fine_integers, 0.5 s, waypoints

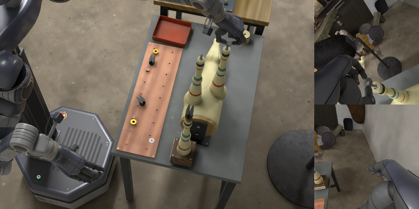R 351 -337 442, 25 43 -87, 87 -50 0, 96, tips 15 -12 123, 21 106 124, 4 106 125, -13 107 122, -28 104 102. L 707 185 491, 0 0 -100, -99 -10 0, 9, tips 18 -30 107, 18 -63 108, 6 -45 65, -10 -42 58, -21 -41 53. Base. Camera 685 -826 1847, -11 46 -88, 97 25 1
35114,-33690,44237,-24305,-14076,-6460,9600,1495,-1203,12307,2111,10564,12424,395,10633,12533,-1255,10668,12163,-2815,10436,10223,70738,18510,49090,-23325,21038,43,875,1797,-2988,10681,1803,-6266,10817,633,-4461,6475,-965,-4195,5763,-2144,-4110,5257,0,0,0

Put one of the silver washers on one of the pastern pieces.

35129,-33704,44229,-24307,-14077,-6460,9600,1492,-1200,12307,2112,10562,12425,393,10631,12533,-1256,10666,12164,-2815,10434,10224,70598,18601,48209,-23341,21057,-72,0,1749,-3338,10547,1880,-5764,10644,634,-4470,6477,-971,-4210,5737,-2074,-4024,5332,-1,-5,-2
